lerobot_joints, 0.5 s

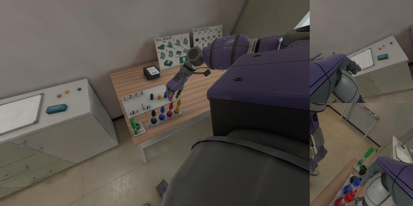R joints 79 98 -85 104 129 -60 -89, 302 -400 162, 0 0 -100, 23 97 0, 17, tips 15 24 124, 15 69 126, 6 44 74, -10 40 66. L joints 96 60 -38 117 73 -106 44, 447 264 445, 0 0 -100, -100 0 0, 96, tips 15 12 123, 21 -106 124, 4 -106 125, -13 -107 122. Torso joints 497. Base. Head -45 50. Camera 103 -55 578, 45 -45 -77, -71 -71 0
{"right_j1.pos": 78.6, "right_j2.pos": 98.0, "right_j3.pos": -84.5, "right_j4.pos": 104.0, "right_j5.pos": 128.8, "right_j6.pos": -60.4, "right_j7.pos": -88.9, "right_grip.pos": 18, "right_thumb_x.pos": 14.9, "right_thumb_y.pos": 24.4, "right_thumb_z.pos": 124.3, "right_index_x.pos": 15.1, "right_index_y.pos": 69.3, "right_index_z.pos": 125.7, "right_middle_x.pos": 6.3, "right_middle_y.pos": 43.6, "right_middle_z.pos": 73.9, "right_ring_x.pos": -10.0, "right_ring_y.pos": 40.3, "right_ring_z.pos": 65.9, "left_j1.pos": 95.5, "left_j2.pos": 60.1, "left_j3.pos": -38.1, "left_j4.pos": 117.1, "left_j5.pos": 73.3, "left_j6.pos": -106.1, "left_j7.pos": 44.2, "left_grip.pos": 100, "left_thumb_x.pos": 15.1, "left_thumb_y.pos": 12.0, "left_thumb_z.pos": 123.1, "left_index_x.pos": 21.1, "left_index_y.pos": -105.7, "left_index_z.pos": 124.2, "left_middle_x.pos": 4.0, "left_middle_y.pos": -106.2, "left_middle_z.pos": 125.3, "left_ring_x.pos": -12.5, "left_ring_y.pos": -106.9, "left_ring_z.pos": 121.5, "t1.pos": 496.7, "forward.pos": 0.0, "left.pos": 0.0, "turn_left.pos": 0.0, "pan.pos": -45.0, "tilt.pos": 50.0}

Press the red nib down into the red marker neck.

{"right_j1.pos": 78.0, "right_j2.pos": 99.5, "right_j3.pos": -84.8, "right_j4.pos": 105.4, "right_j5.pos": 128.9, "right_j6.pos": -56.5, "right_j7.pos": -85.3, "right_grip.pos": 17, "right_thumb_x.pos": 14.9, "right_thumb_y.pos": 25.4, "right_thumb_z.pos": 124.3, "right_index_x.pos": 15.0, "right_index_y.pos": 69.6, "right_index_z.pos": 125.7, "right_middle_x.pos": 6.3, "right_middle_y.pos": 43.6, "right_middle_z.pos": 73.3, "right_ring_x.pos": -10.0, "right_ring_y.pos": 40.3, "right_ring_z.pos": 66.0, "left_j1.pos": 95.5, "left_j2.pos": 60.1, "left_j3.pos": -38.1, "left_j4.pos": 117.2, "left_j5.pos": 73.4, "left_j6.pos": -106.1, "left_j7.pos": 44.3, "left_grip.pos": 100, "left_thumb_x.pos": 15.1, "left_thumb_y.pos": 12.0, "left_thumb_z.pos": 123.1, "left_index_x.pos": 21.1, "left_index_y.pos": -105.7, "left_index_z.pos": 124.2, "left_middle_x.pos": 4.0, "left_middle_y.pos": -106.2, "left_middle_z.pos": 125.3, "left_ring_x.pos": -12.5, "left_ring_y.pos": -106.9, "left_ring_z.pos": 121.5, "t1.pos": 496.7, "forward.pos": 0.0, "left.pos": 0.0, "turn_left.pos": 0.0, "pan.pos": -45.0, "tilt.pos": 50.0}
